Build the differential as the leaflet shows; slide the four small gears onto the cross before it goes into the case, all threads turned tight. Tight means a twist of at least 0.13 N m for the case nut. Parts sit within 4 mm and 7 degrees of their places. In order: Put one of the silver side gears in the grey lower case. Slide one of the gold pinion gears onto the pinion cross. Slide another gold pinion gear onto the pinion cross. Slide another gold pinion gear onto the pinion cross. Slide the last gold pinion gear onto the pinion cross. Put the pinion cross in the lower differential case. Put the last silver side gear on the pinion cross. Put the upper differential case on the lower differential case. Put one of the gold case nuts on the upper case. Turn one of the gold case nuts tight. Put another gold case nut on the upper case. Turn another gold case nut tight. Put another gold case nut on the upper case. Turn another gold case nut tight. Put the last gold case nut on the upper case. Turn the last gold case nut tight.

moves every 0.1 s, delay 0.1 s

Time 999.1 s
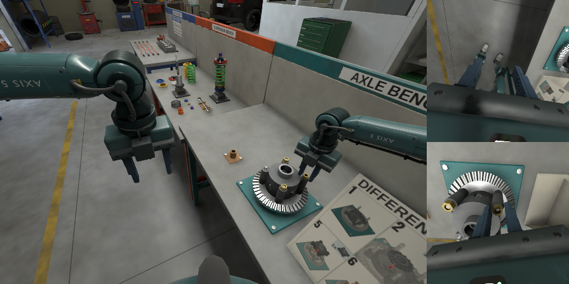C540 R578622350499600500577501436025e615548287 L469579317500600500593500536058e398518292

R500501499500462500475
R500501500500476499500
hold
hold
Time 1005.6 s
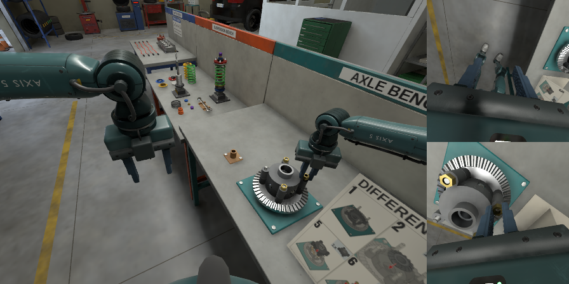C540 R578622350500600500595500467016e614548287 L469579317500600500593500536058e398518292

R500500500500504500500
R500500500500523500500
R500500500500544500500e501497499
R500500500500553500500
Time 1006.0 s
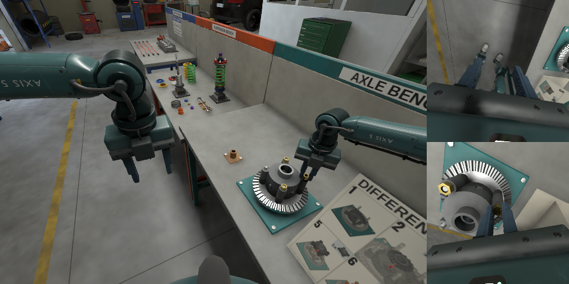C540 R578622350500600500578500437016e614547287 L469579317500600500593500536058e398518292

R500500500500555500500
R500500500500555500500
R500500500500555500500
R500500500500555500500
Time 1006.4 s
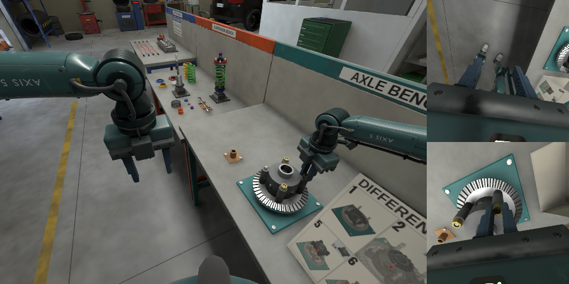C540 R578622350500600500506500400016e614548287 L469579317500600500593500536058e398518292

R500500500500555500500
R500500500500554500500e500498500
R500500500500555500500
R500500500500555500500
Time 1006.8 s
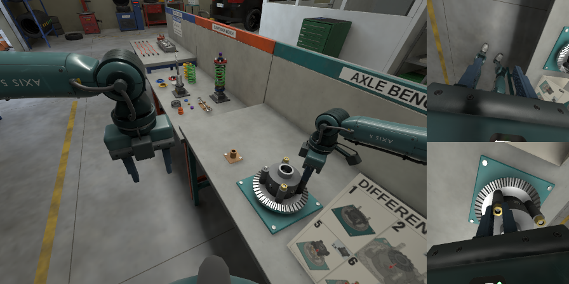C540 R578622350500600500429500429016e614548287 L469579317500600500593500536058e398518292

R500500500500554500500
R500500500500555500500
R500500500500555500500
R500500500500555500500e500498500
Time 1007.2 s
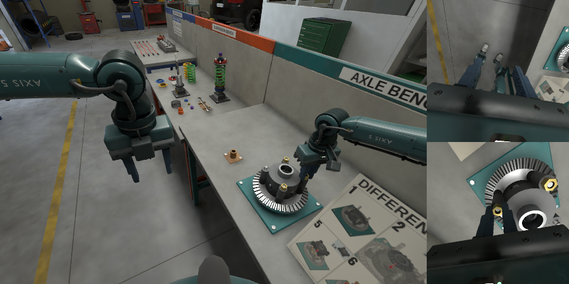C540 R578622350500600500400500504016e614549287 L469579317500600500593500536058e398518292

R500500500500556500500
R500500500500556500500
R500500500500554500500
R500500500500555500500
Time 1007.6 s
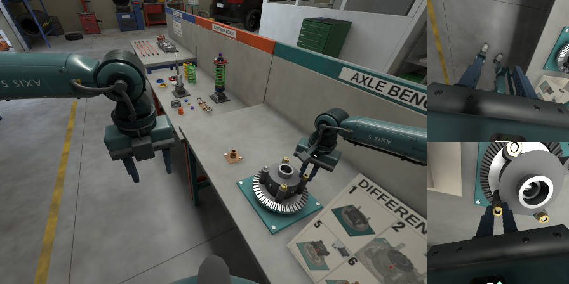C540 R578622350500600500429500571016e614549287 L469579317500600500593500536058e398518292

R500500500500551500500
R500500500500531500500
R500500500500511500500
hold
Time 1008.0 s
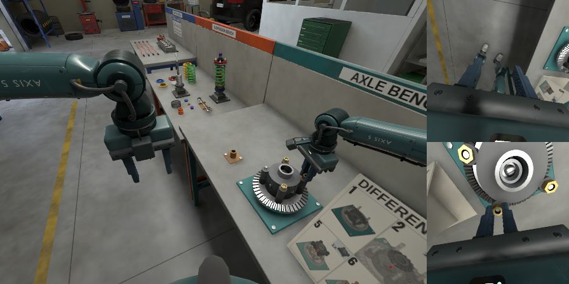C540 R578622350500600500481500598016e614550287 L469579317500600500593500536058e398518292

hold
R500500500500500500510
R500500500500500500508
hold
hold
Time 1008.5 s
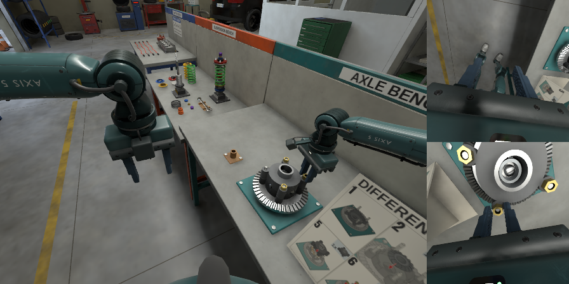C540 R578622350500600500481500598024e614550287 L469579317500600500593500536058e398518292

R500500500500487500500
R500500500500465500500
R500500500500450500500e501496499
R500500500500447500500
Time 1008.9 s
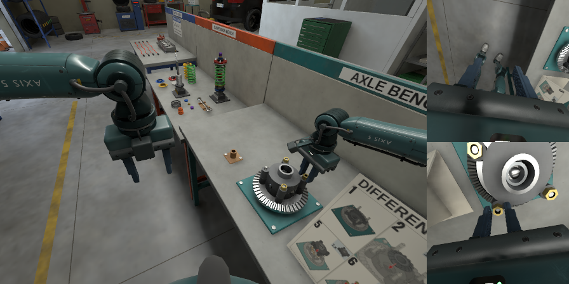C540 R578622350500600500457500590024e614550287 L469579317500600500593500536058e398518292

R500499500500445500500
R500500500500445500500
R500500500500445500500
R500500500500446500500
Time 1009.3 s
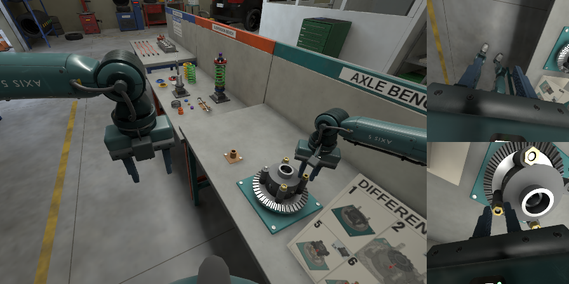C540 R578622350500600500402500519024e614549287 L469579317500600500593500536058e398518292

R500500500500446500500e501497499
R500500500500445500500
R500500500500445500500
R500500500500445500500
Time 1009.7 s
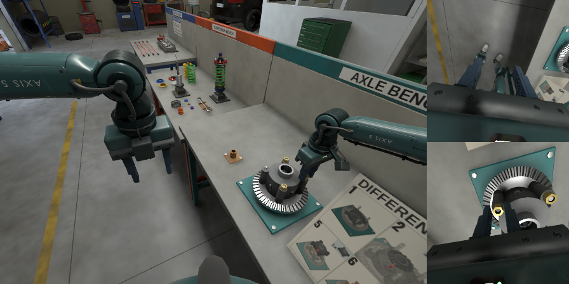C540 R578622350500600500420500440024e614548287 L469579317500600500593500536058e398518292

R500500500500446500500
R500500500500446500500e501497499
R500500500500446500500
R500500500500446500500
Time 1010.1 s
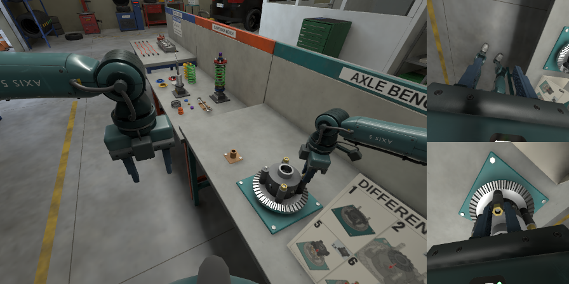C540 R578622350500600500491500400024e614548287 L469579317500600500593500536058e398518292

R500500500500446500500
R500500500500445500500
R500500500500444500500
R500500500500445500500e499496502
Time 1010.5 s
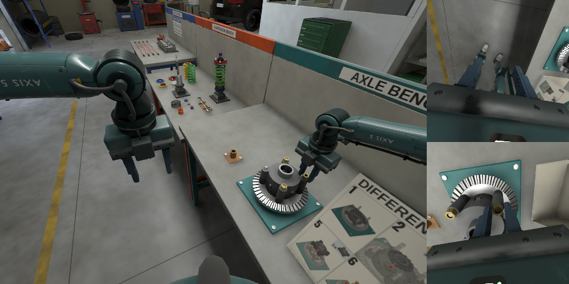C540 R578622350500600501568501427024e614548287 L469579317500600500593500536058e398518292

R500500500499459500476
R500500500500480500500
hold
hold
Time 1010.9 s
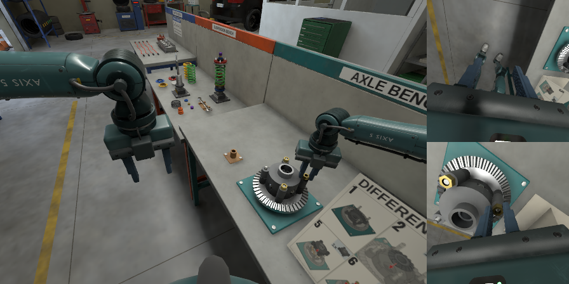C540 R578622350499600500594500467017e614547287 L469579317500600500593500536058e398518292

hold
hold
R500500500500513500500
R500500500500535500500
R500500500500549500500
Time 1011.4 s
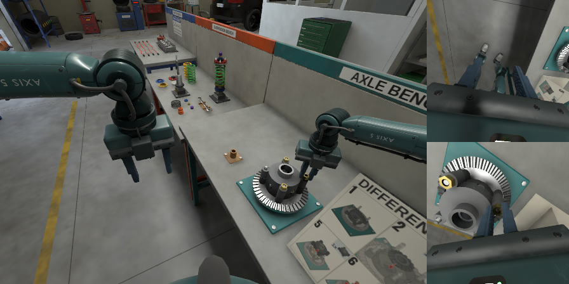C540 R578622350500600500588500453016e614547287 L469579317500600500593500536058e398518292

R500500500500554500500
R500500500500554500500
R500500500500555500500
R500500500500555500500
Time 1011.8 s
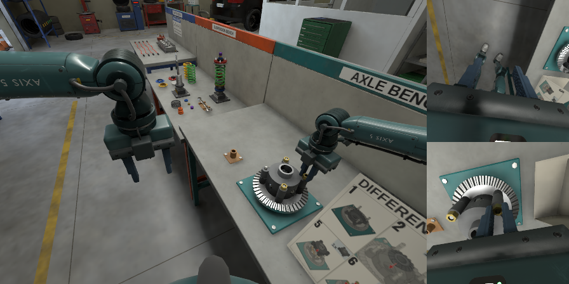C540 R578622350500600500527500404016e614548287 L469579317500600500593500536058e398518292

R500500500500555500500e500498500
R500500500500554500500
R500500500500555500500
R500500500500555500500
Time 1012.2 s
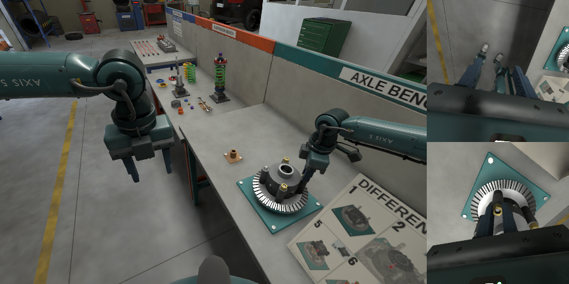C540 R578622350500600500446500416016e614548287 L469579317500600500593500536058e398518292

R500500500500555500500
R500500500500554500500
R500500500500554500500e500498500
R500500500500555500500
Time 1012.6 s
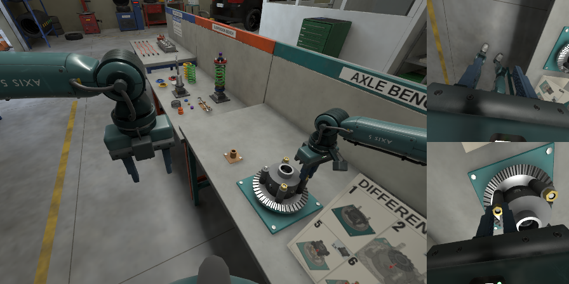C540 R578622350501600500401500484016e614548287 L469579317500600500593500536058e398518292

R500500500500555500500
R500500500501555500500
R500500500501555500500
R500500500500555500500
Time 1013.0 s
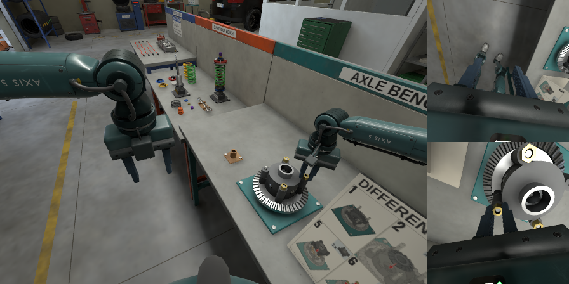C540 R578622350501600500422500563016e614549287 L469579317500600500593500536058e398518292

R500500500500555500500
R500500500500542500500e500498500
R500500500500521500500
hold
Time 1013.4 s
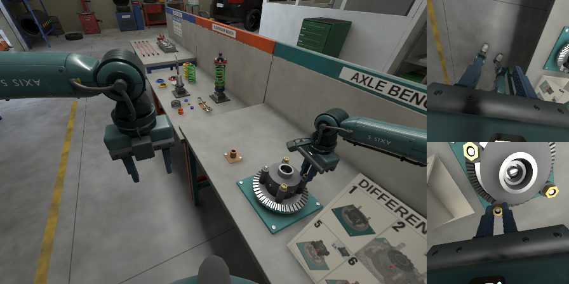C540 R578623350500600500480501598016e614549287 L469579317500600500593500536058e398518292

hold
R500500500500500500510
R500500500500500500508
hold
